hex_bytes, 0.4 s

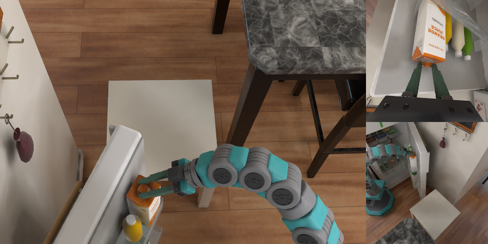R -43 1094 363, -82 57 -7, 8 0 -100, 26. Camera 2118, 5 89 45, 100 -5 0

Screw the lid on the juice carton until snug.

7FC80C806AE5804A1DFFA
